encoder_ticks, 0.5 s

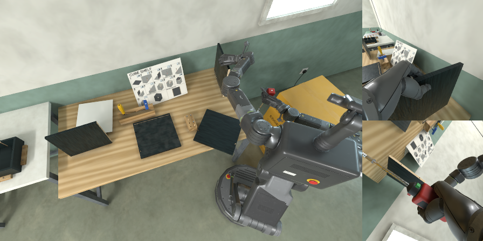R joints 54 13 -85 101 -31 -30 -5, 466 185 1036, 95 32 0, -32 95 0, 0, tips 16 35 120, 21 52 123, 5 43 119, -12 48 120, -29 95 107. L joints 81 39 -85 53 24 -88 139, 652 528 1047, 52 36 -77, 35 -92 -19, 6, tips 23 -34 124, 20 -57 125, 4 -53 124, -12 -50 121, -27 -51 109. Torso joints 358. Base. Camera -491 409 2033, 47 19 -86, 36 -93 -2
2665,2200,1078,3199,1692,1708,1995,0,16,35,120,21,52,123,5,43,119,-12,48,120,-29,95,107,2970,2489,1086,2654,2325,1047,3624,6,23,-34,124,20,-57,125,4,-53,124,-12,-50,121,-27,-51,109,358,0,0,2048

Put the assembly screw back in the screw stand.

2669,2200,1077,3202,1698,1705,1994,0,19,67,106,19,27,110,5,43,119,-12,46,119,-29,97,106,2971,2494,1087,2663,2324,1043,3627,0,19,-78,98,19,-30,110,5,-42,118,-12,-47,119,-27,-50,109,358,1,0,2048
